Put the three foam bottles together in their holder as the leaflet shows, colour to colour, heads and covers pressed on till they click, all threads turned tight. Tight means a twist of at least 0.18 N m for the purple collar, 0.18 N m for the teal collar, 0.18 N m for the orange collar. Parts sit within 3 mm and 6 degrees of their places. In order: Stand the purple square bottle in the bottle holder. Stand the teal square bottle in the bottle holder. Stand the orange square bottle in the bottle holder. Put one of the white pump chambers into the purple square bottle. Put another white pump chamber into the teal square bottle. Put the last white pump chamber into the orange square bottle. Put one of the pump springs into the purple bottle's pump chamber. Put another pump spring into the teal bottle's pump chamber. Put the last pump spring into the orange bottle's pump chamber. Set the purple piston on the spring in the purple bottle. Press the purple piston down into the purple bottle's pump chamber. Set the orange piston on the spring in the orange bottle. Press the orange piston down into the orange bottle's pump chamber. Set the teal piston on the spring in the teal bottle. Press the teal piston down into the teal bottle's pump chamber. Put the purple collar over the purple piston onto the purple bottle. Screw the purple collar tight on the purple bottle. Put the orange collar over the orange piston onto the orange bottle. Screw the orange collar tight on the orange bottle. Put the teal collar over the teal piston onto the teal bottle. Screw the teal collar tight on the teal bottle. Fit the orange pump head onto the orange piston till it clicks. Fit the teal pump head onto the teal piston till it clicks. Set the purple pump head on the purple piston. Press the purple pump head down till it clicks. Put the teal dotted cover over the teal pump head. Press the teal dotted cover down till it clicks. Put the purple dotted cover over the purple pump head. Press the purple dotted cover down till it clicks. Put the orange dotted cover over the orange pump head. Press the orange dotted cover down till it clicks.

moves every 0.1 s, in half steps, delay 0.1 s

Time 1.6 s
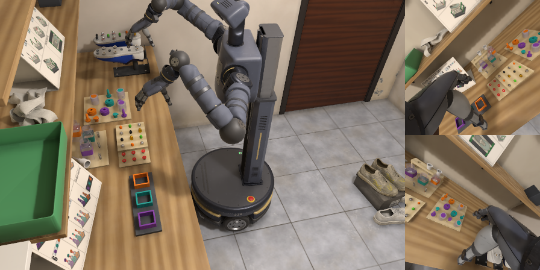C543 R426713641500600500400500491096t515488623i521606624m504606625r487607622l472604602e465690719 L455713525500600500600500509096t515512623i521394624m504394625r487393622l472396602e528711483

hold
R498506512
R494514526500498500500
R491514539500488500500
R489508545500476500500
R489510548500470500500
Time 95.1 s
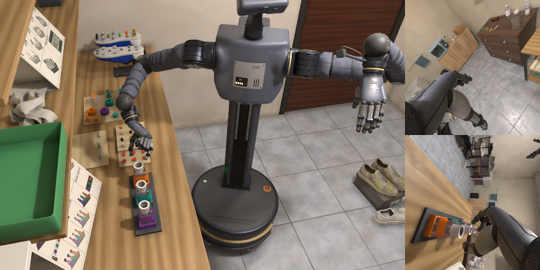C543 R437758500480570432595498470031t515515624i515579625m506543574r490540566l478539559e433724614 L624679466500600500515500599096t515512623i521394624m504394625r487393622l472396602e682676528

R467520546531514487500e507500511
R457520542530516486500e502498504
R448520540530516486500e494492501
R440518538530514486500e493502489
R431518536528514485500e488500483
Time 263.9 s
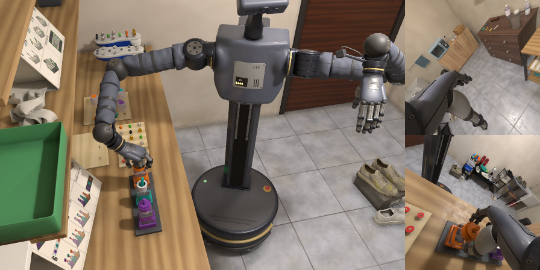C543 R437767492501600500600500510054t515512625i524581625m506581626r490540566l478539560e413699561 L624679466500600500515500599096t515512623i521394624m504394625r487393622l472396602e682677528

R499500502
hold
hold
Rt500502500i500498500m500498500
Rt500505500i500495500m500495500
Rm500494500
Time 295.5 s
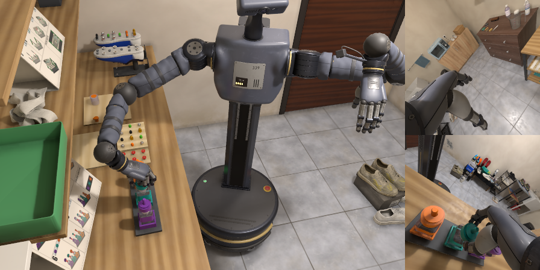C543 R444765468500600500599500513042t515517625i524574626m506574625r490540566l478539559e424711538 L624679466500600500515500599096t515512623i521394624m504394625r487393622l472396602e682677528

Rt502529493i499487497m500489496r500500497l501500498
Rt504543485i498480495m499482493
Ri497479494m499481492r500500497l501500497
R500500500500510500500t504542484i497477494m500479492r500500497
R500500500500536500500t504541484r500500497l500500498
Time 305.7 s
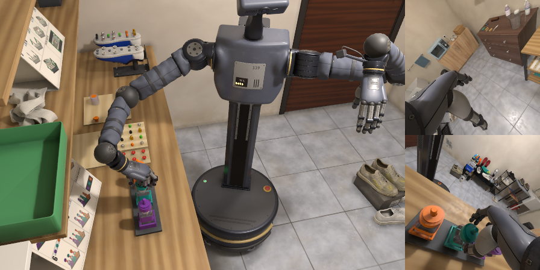C543 R444766468500600500599500512054t515512624i524581626m506581625r490540566l478539559e425716538 L624679466500600500515500599096t515512623i521394624m504394625r487393622l472396602e682677528

hold
Rt500505500i500495500m500495500
hold
Rt500505500i500495500m500495500
Rt500504500i500495500m500496500
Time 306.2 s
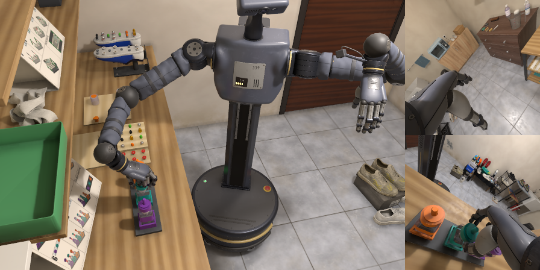C543 R444766468501600500599499513047t515515624i524577626m506578625r490540566l478539559e425716538 L624679466500600500515500599096t515512623i521394624m504394625r487393622l472396602e682677528

Rt500504500i500494500m500496500
Rt500499500i500499500m500496500
Rt500501500i500498500m501500500
Rt501518497i499492498m500494498r500500499l501500499
Rt503534491i498484496m499487496r500500497l501500497
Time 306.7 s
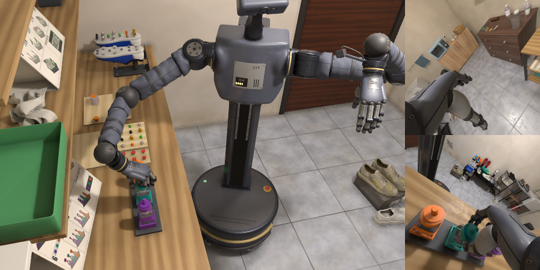C543 R444766468500600500599500513043t515515624i524574626m506573625r490540566l478539559e425716538 L624679466500600500515500599096t515512623i521394624m504394625r487393622l472396602e682677528

Rt505543485i497478494m499481493
R500500500500516500500t505541485r500500497l501500497
R500500500502542501500t505542485i498476493m500480493r500500497l501501497
R499500502502568501500
R499500502499588502500r500500497l500500498e464486582
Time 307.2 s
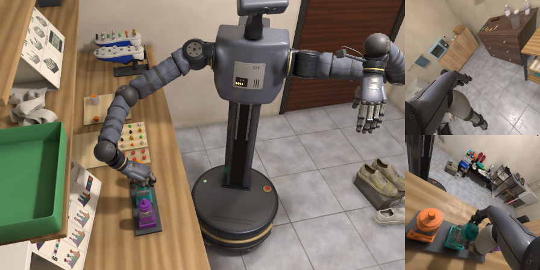C543 R444766468500600501600500498038t515519624i524573625m506573625r490540562l479539555e424716542 L624679466500600500515500599096t515512623i521394624m504394625r487393622l472396602e682677528

R499500502497596500500t505542484r500500497l500500498
R500500503498596499500
R502500501500592500500
R500500500500584500500t507542484r499501498l500501499
R500500500498576499500
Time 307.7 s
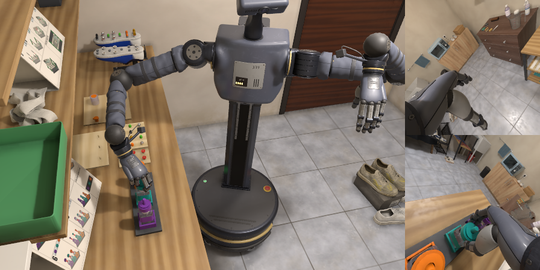C543 R444766468500600501564501423038t513519624i525572625m507573625r491540558l479540553e416710562 L624679466500600500515500599096t515512623i521394624m504394625r487393622l472396602e682677528

R502500501500574500500
R502500501500576500500e505524512
R502500501500580500500t507542484i496477493r500502499l500501499e516554506
R500500500500590500500
R498500499502596501500
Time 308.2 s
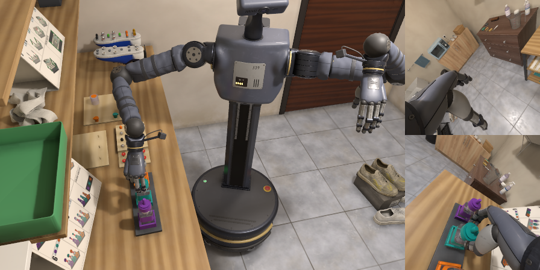C543 R444766468500600500497500400038t514519624i525572625m507573625r490541557l478541551e416712568 L624678466500600500515500599096t515512623i521394624m504394625r487393622l472396602e682677528

R500500500502586501500
R500500500502568501500
R500498500502538501500
R502500501
hold
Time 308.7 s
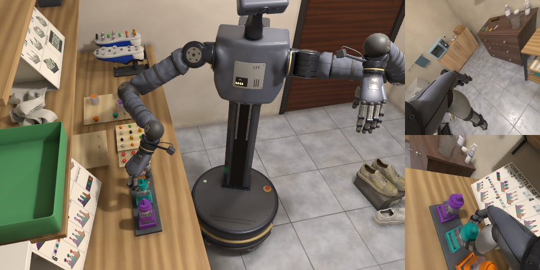C543 R444766468500600500435499424038t515519624i525572625m507572625r490542556l478542551e422725559 L624679466500600500515500599096t515512623i521394624m504394625r487393622l472396602e682677528

R502500501501500498500
hold
Rt507542484
Rt505531491i497483496m499486496
Rt501509499i499495499m500496499
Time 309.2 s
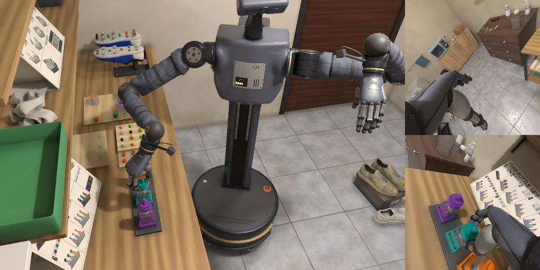C543 R444766468500600500435500424038t515519624i525572625m507572625r490542556l478542551e423725559 L624679466500600500515500599096t515512623i521394624m504394625r487393622l472396602e682677528

R500502500500494500500t499499500i500501500m500501500
R500502500500470500500t499498500i501502500m500502500
R499502502501442498500t499498499i500503500m500504500
R499502502501420498500t499496499i500504500m500504500
R499500502500408500500t500494500i499506500m500509500r500498503l500499501
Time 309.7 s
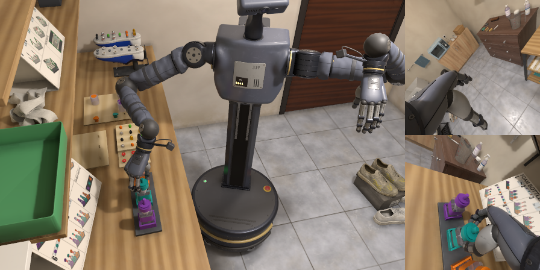C543 R444766468500600501461501408045t515515624i525576626m507576625r490542556l478542551e420721563 L624679466500600500515500599096t515512623i521394624m504394625r487393622l472396602e682677528

R499498502498412499500t500496500m500506500r500498506l501498505
R498496499498418499500t500499500r500498505l500498504
R498498499498422499500t500501500m500499500
R498500499498424499500r500500502l501498503
R498500499500422500500r500500502l501499503
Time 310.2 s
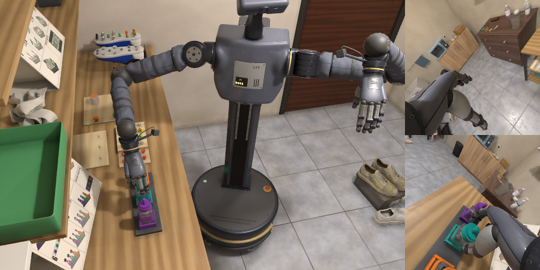C543 R444766468500600500538500408055t515512624i524581626m507582625r490540562l478539555e416711567 L624679466500600500515500599096t515512623i521394624m504394625r487393622l472396602e682677528

R500500500500414500500t500501500r500500502
R501500498500404500500r500500502
R503500500500400500500r500500502l500500501
R503500500500400500500r500500502l500500501
R500500500500412500500e529496415
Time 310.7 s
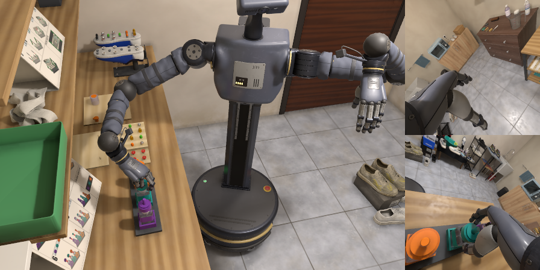C543 R444766468500600500595500469053t515512624i524581626m507581625r490540565l479538558e421718552 L624679466500600500515500599096t515512623i521394624m504394625r487393622l472396602e682677528

R500498500500428500500l500501501
R499498502502458501500
R499500502502484501500
R499500502
hold
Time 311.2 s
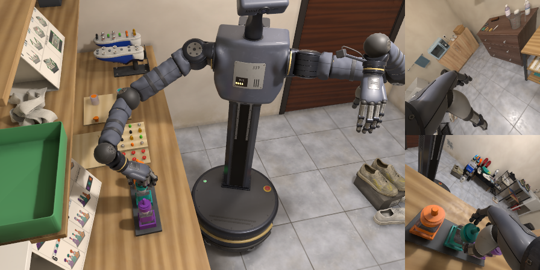C543 R444766468500600500599500513053t515512624i524581626m507581625r490540566l478539559e426717538 L624679466500600500515500599096t515512623i521394624m504394625r487393622l472396602e682677528

Rt500504500i500497500m500497500
Rt500505500i500495500m500495500
Rt500505500i500495500
Rt500504500i500494500m500495500
Rt500504500i500494499m500496500
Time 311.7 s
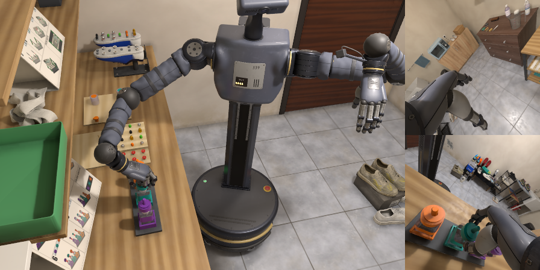C543 R444766468500600500599500513044t515517624i524576626m507576625r490540566l478539559e426717538 L624679466500600500515500599096t515512623i521394624m504394625r487393622l472396602e682677528

Rt500499500i500499499m500495500
Rt501506499i499496499m500498499
Rt502523495i499489498m499492497r500501498l501500498
Rt503539488i498482496m499485495r500500497
Rt504542485i498479495m499482494l501500497
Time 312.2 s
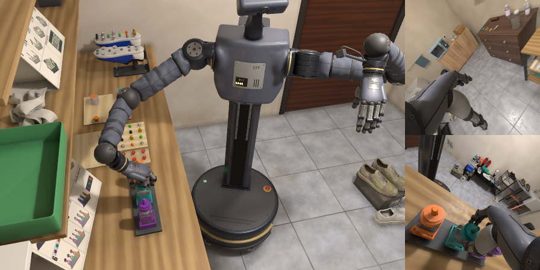C543 R444766468500600500599500513040t515518624i524574625m506573625r490540565l479539558e426717538 L624679466500600500515500599096t515512623i521394624m504394625r487393622l472396602e682677528

R500500500500504500500t504541485i497477494m500481493r500500497
R500500500500526500500m500480493r500500497l501500498
R500500500500552500500r500500497l500500498
R499500502500576500500r500500497l500500498
R499500502500592500500e463484586
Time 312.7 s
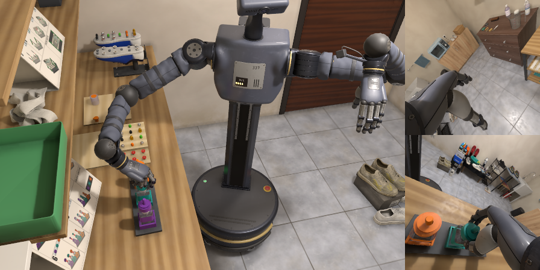C543 R444766468500600501599500485039t514519624i524573625m507573625r490540561l479539555e424718543 L624679466500600500515500599096t515512623i521394624m504394625r487393622l472396602e682677528

R500500500499600502500t505541484r500501497l500501498
R500500500499600502500
R502500501498590499500
R502500501498582499500t506541484r500501499l500501498
R502500501500578500500e494492529
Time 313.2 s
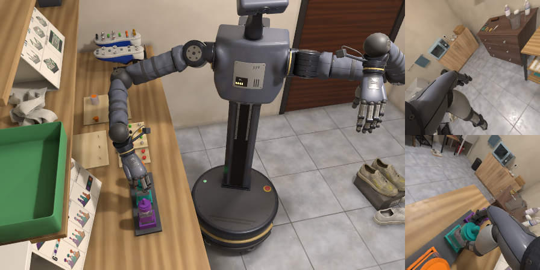C543 R444766468500600501551501414038t514520624i524573625m507573625r490541557l479540552e416711564 L624679466500600500515500599096t515512623i521394624m504394625r487393622l472396602e682677528

R502500501500578500500e506524518
R500500500500582500500r499501499l500501499e516552508
R500500500500590500500
R498500499502596501500
R498500499502588501500
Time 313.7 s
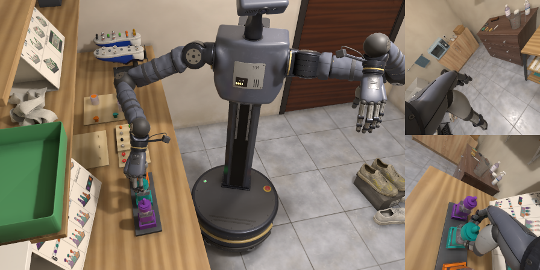C543 R444766468500600500475500403038t514520624i524573625m507573625r490542556l478542551e418718567 L624678466500600500515500599096t515512623i521394624m504394625r487393622l472396602e682677528

R500500500502574501500
R502500501502548501500
hold
hold
hold
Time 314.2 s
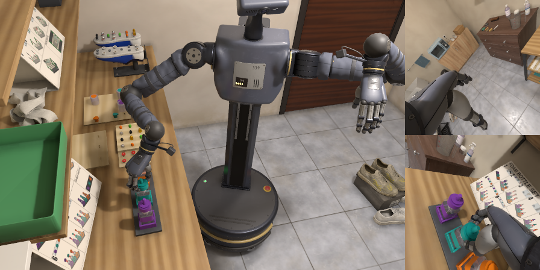C543 R444766468500600500435499424038t514520624i524573625m507573625r490542556l478542550e424729560 L624679466500600500515500599096t515512623i521394624m504394625r487393622l472396602e682677528

hold
Rt504526493i499486497m499488496
R502502501501496498500t501505500i500498500m500498500
R500502500501474498500t500499500i500501500m500501500
R499502502500446500500t499498500i499502500m500502500
R500502503500422500500t499498499i500504500m500504500
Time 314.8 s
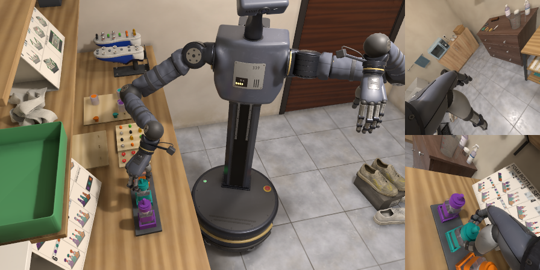C543 R444766468500600500442500419042t515517625i524574626m506574625r490542556l478542550e423727561 L624679466500600500515500599096t515512623i521394624m504394625r487393622l472396602e682677528

R499500502501408498500t500494499i500506500m500506500r500499501l500499501
R498498499498410499500t500494500i500506500m500508500r500497503l501497503e473436520
R500498497498418499500t501496500i500503500r500499506l500499504e479442503
R498498499498422499500t501500501m500501501r500499505l501498504
R497498500498424499500m500498500l501499505
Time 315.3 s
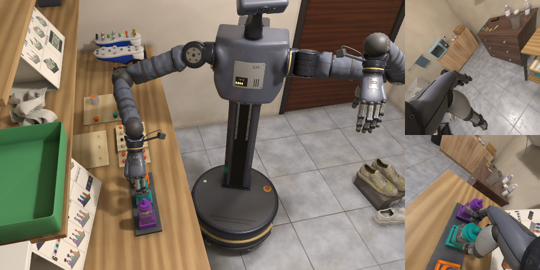C543 R444767468500600501516501401056t514511624i524581626m506583625r490540559l478540553e416712567 L624678466500600500515500599096t515512623i521394624m504394625r487393622l472396602e682677528

R497500500500422500500r500500502l501499504
R500500500500414500500t500501500r500500502
R501500498500406500500r500500502l500500502
R501498498500400500500r500500502e528522419
R501498498501400498500r500500502
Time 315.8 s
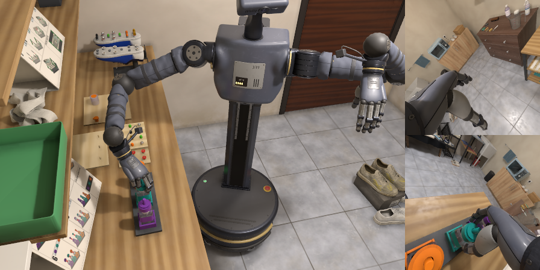C543 R443766468499600500581501442053t515513625i524581626m506581625r490540564l479539558e419716558 L624678466500600500515500599096t515512623i521394624m504394625r487393622l472396602e682677528

R501498498500410500500
R502500501500426500500
R499500502500454500500
hold
hold
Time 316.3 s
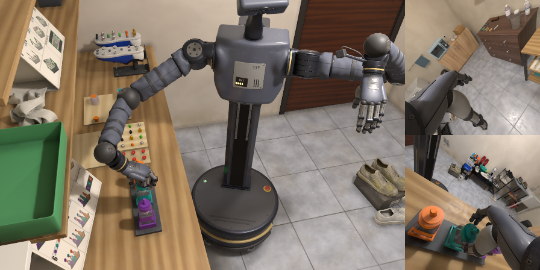C543 R444766468501600500599499512053t515513625i524581626m506581625r490540566l478539559e426718538 L624679466500600500515500599096t515512623i521394624m504394625r487393622l472396602e682677528

hold
hold
Rt500505500i500495500m500495500
hold
Ri500495500m500495500
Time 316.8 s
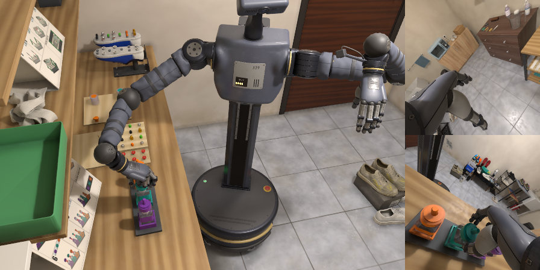C543 R444766468500600500599500512049t515515625i524579626m506579625r490540566l478539559e427718538 L624679466500600500515500599096t515512623i521394624m504394625r487393622l472396602e682677528

Rt500504500i500494500m500496501
Rt500504500i500494500m500496501
Rt500499500i500499500m500495500
Rt501513498i499494499m500495498r500500499
Rt502530492i498487496m499489495r500500497l501501498
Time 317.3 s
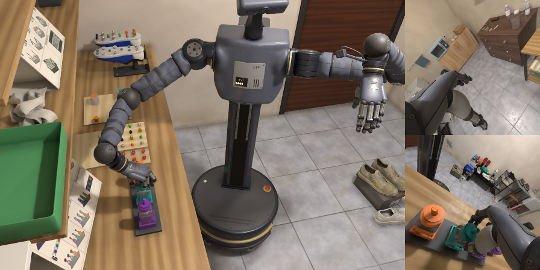C543 R444766468500600500599500512043t515516625i524574626m506573626r490540566l478539559e427718538 L624679466500600500515500599096t515512623i521394624m504394625r487393622l472396602e682677528

Rt504544484i498480494m499482493
Ri498479494r500500497l501501497
R500500500500510500500t504542484i498477494m500480493r500500497
R502500501500536500500l500500498
R502500501500562500500t504541484r500500497l500500498
